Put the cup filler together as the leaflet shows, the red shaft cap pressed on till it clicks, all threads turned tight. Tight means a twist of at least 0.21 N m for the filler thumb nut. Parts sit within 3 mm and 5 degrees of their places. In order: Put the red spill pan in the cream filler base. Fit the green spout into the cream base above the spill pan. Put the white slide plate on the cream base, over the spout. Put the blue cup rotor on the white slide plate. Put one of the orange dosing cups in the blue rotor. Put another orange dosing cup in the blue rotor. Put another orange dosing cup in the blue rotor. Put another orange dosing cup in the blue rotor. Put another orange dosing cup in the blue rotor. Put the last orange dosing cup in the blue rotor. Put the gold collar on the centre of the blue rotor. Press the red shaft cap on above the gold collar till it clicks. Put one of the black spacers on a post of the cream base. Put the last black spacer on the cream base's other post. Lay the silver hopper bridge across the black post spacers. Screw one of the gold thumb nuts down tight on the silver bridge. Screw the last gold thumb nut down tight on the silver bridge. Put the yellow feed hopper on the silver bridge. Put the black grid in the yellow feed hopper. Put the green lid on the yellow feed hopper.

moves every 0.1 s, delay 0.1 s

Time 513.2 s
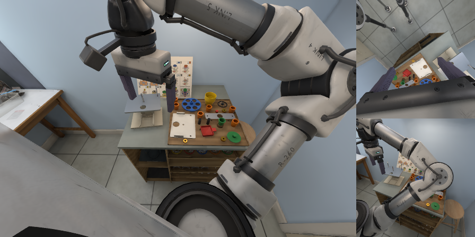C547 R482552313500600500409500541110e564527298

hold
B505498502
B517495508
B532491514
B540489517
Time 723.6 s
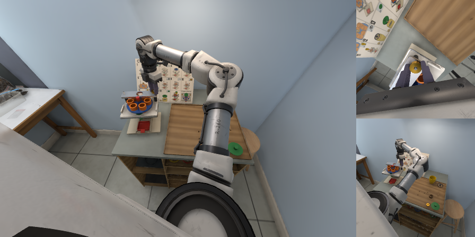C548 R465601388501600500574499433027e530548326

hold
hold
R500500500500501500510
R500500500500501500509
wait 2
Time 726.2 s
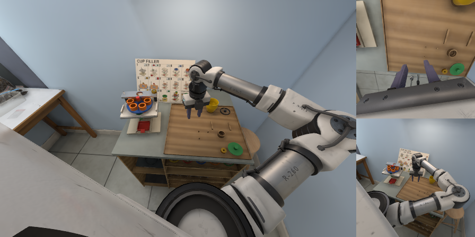C548 R521612348501600501595499532042e584559284

R532518477499482500500
R532519478499481500500
R532519478500481500500
R532519478500482500500
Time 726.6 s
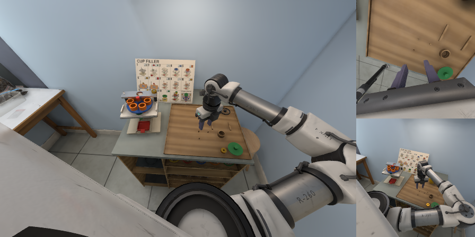C548 R535620338500600500582500557042e591567268

R532519478500482500500
R531520478500482500500
R531522478500482500500
R530523479500482500500
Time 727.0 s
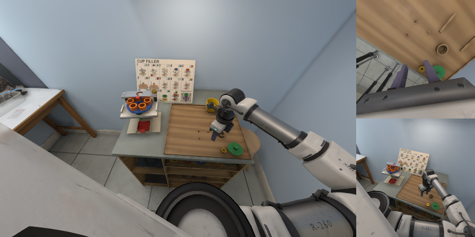C548 R550630327500600500562500578042e595574251

R527523481500483499500
R522523485500484499500
R515521490500488500500
R507519496500494500500
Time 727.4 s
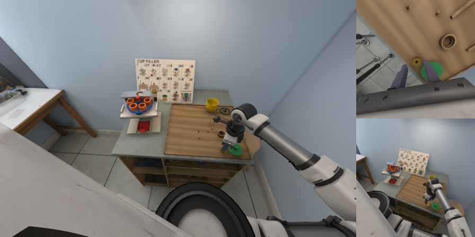C548 R558639322500600500546500589042e595579240

R502513499
R500506500
hold
hold
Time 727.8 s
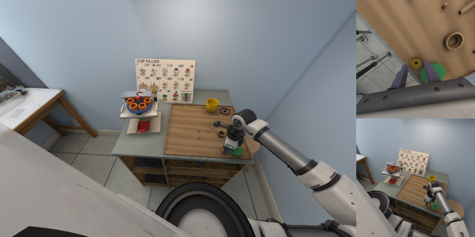C548 R558642321500600500544500590042e595581239

hold
R501505501
R501509502499500499500
R501512502
R500512501
